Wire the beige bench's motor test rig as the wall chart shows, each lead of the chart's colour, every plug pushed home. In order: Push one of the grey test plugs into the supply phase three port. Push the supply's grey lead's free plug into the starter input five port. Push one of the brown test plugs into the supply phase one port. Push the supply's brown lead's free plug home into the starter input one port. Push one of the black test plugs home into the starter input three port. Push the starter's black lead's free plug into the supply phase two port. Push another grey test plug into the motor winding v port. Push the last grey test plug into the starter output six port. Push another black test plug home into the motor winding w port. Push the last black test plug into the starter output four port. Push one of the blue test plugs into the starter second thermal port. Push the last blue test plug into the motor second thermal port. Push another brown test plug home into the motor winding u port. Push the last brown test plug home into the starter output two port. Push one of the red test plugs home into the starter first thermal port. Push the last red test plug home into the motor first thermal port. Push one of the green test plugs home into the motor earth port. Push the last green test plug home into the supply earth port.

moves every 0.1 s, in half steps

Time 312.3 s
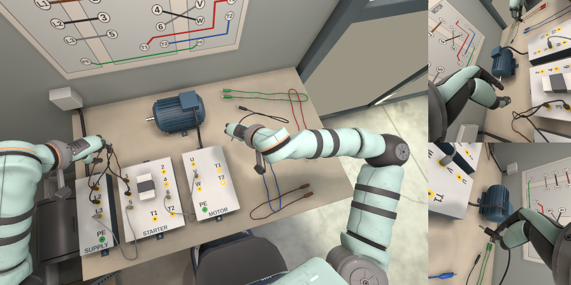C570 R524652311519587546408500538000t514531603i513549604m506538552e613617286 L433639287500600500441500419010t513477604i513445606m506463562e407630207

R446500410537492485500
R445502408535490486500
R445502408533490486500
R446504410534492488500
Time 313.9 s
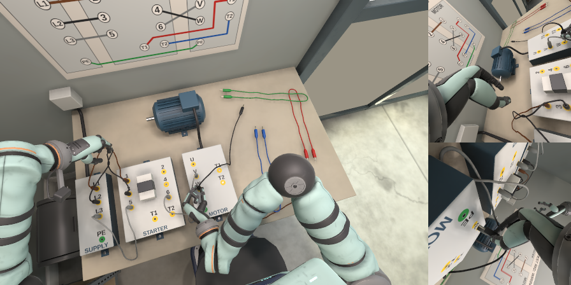C570 R497669269522538590403500524001t514530604i514550605m506538552e546604268 L433639287500600500441500419010t513477604i513445606m506463562e407630207

Ri501488496
hold
Rt501513496
hold
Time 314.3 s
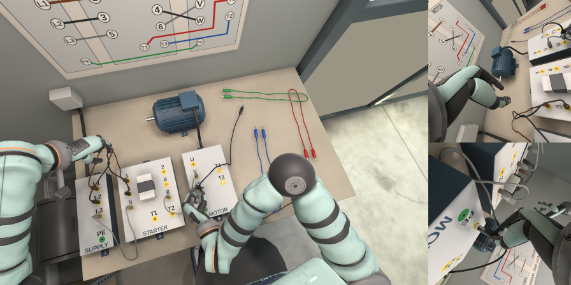C570 R497669269522538590403500524001t513530604i513550605m506538552e546604268 L433639287500600500441500419010t513477604i513445606m506463562e407630207

hold
hold
R504498500
hold
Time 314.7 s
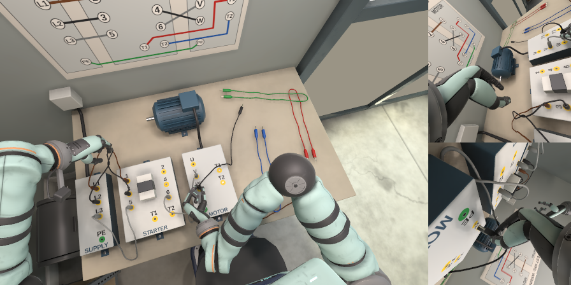C570 R497670269522538590403500524001t513530604i513550605m506538552e546605268 L433639287500600500441500419010t513477604i513445606m506463562e407630207

hold
hold
hold
Re507518517
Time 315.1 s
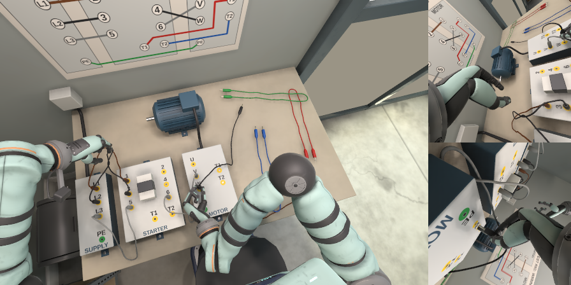C570 R497670269522538590403500524001t513530604i513550605m506538552e546605269 L433639287500600500441500419010t513477604i513445606m506463562e407630207

Re509538527
Re512540530
R505500496502500499500e505528517
R505502491503500497500e494516502
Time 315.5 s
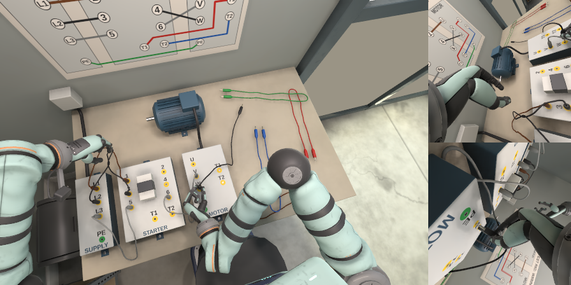C570 R497670269523537590403501524001t513530604i513550605m506538552e548611273 L433639288500600500441500419010t513477604i513445606m506463562e407630207

R506504489505500496500
R504504494505500496500
R502502499
R502504504
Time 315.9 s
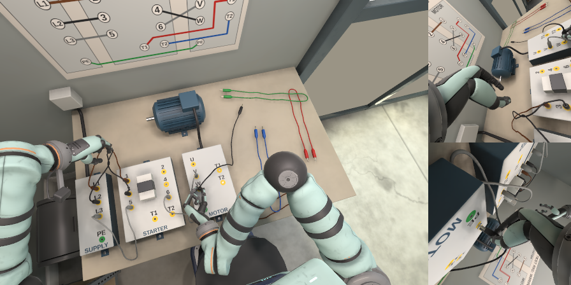C570 R498671268524535591403503524001t513530604i513550605m506538552e546611272 L433639287500600500441500419010t513477604i513445606m506463562e407630207

R500504506
R502502504
R502502499
R503502497
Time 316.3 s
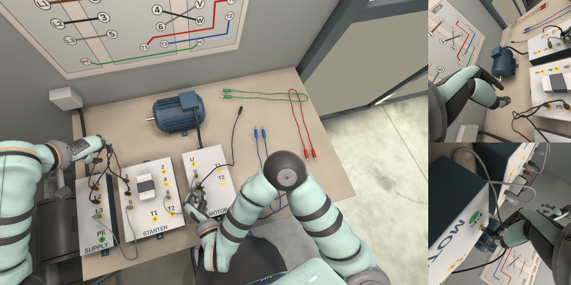C570 R497673269524535591403503524001t513530604i513550605m506538552e546613272 L433639287500600500441500419010t513477604i513445606m506463562e407630207

R503502497
hold
R504500498t501514495i502485495
Rt502517493i503483493
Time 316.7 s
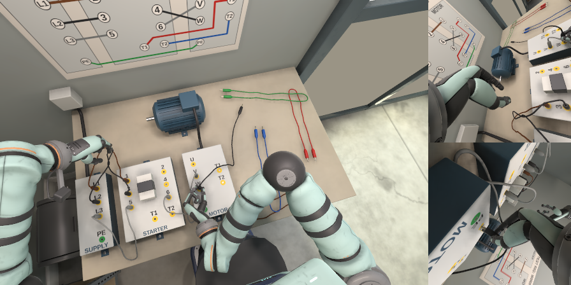C570 R497673269523535591403502524001t513530604i513550605m506538552e546613272 L433639287500600500441500419010t513477604i513445606m506463562e407630207

Rt502520491i504480491
Rt503523490i505477489
Rt503525488i505475487
Rt504527486i506472485
hold
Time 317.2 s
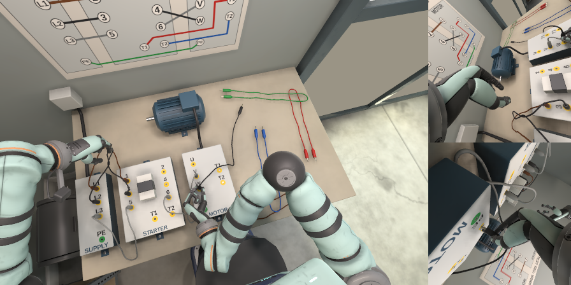C570 R497673269523535591403502524000t513531604i513550605m506538552e546613272 L433639287500600500441500419010t513477604i513445606m506463562e407630207

Ri506473486
R504502498t505535479i508466478
R504506498t506536477i509464476
R504508498t506537477i509463475
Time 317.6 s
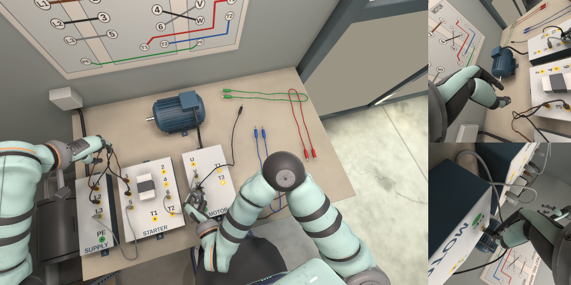C570 R497674269523534591403502524000t512532604i513550605m506538552e545613272 L433639287500600500441500419010t513477604i513445606m506463562e407630207

R504510498
R504510498
R506512498
R506514500
